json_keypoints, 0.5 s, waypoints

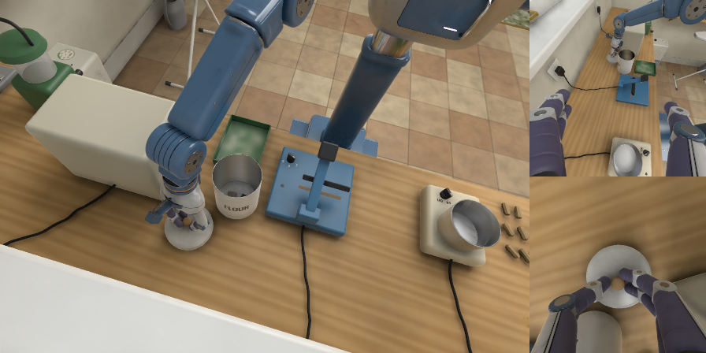R 722 -422 47, 18 -2 -98, -29 -96 -3, 14, tips 0 -18 145, 12 10 146, -12 17 147. L 627 103 403, 7 -74 -67, -99 -12 2, 126, tips 0 75 145, 12 -74 147, -12 -74 147. Camera 888 -252 667, -47 -5 -88, -26 96 9
{"right": {"points": [700.2, -419.1, 165.5, 726.5, -405.2, 47.9, 716.6, -438.1, 46.9], "thumb": [0.0, -18.2, 145.3], "index": [11.5, 9.8, 146.5], "middle": [-11.5, 16.7, 146.7]}, "left": {"points": [618.2, 191.7, 483.6, 554.4, 94.2, 405.1, 699.5, 111.6, 401.5], "thumb": [0.0, 75.1, 145.4], "index": [11.5, -74.1, 146.5], "middle": [-11.5, -74.1, 146.5]}}

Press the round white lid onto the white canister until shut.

{"right": {"points": [700.0, -418.9, 178.6, 724.3, -411.9, 60.8, 718.6, -431.1, 60.2], "thumb": [0.0, -10.4, 142.3], "index": [11.5, 4.0, 143.9], "middle": [-11.5, 10.6, 144.7]}, "left": {"points": [617.9, 191.7, 483.6, 554.4, 94.1, 405.1, 699.4, 111.8, 401.7]}}
